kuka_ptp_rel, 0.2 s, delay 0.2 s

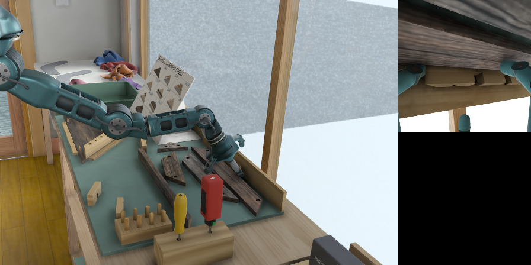R joints 10 55 44 -8 -66 -83, 775 -58 59, 58 44 -69, -10 87 47, 110, tips 0 -63 152, 55 32 152, -55 32 152. Torso joints 602. Base. Camera 116 -1228 725, 38 84 -39, 92 -39 4

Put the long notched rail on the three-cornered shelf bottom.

PTP_REL {A1 -0.23, A2 -2.50, A3 5.28, A4 0.01, A5 -2.77, A6 -0.18}
GRIP(109.4)
